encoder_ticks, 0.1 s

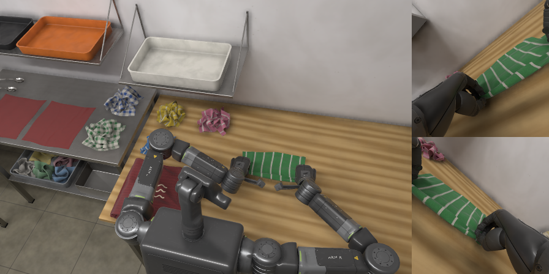R joints 91 81 -83 132 42 -53 60, 506 -295 23, 26 3 -97, 96 10 26, 0, tips 15 49 121, 22 55 125, 3 55 125, -12 51 121, -28 53 109. L joints 112 5 -103 112 43 -93 111, 498 -73 22, 26 0 -97, -97 0 -26, 0, tips 17 -43 122, 22 -57 125, 4 -58 124, -12 -54 122, -27 -56 110. Torso joints 134. Base. Camera -302 -254 1293, 58 24 -78, 27 -96 -10
3086,2974,1102,3545,2520,1442,2733,0,15,49,121,22,55,125,3,55,125,-12,51,121,-28,53,109,3321,2104,878,3321,2540,987,3311,0,17,-43,122,22,-57,125,4,-58,124,-12,-54,122,-27,-56,110,134,0,0,2048

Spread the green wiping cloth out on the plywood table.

3087,2977,1102,3548,2522,1442,2732,0,17,58,116,21,46,121,4,51,123,-12,51,121,-28,53,109,3321,2104,879,3325,2540,984,3313,0,17,-55,118,20,-47,121,4,-54,123,-12,-54,122,-27,-56,110,134,0,0,2048
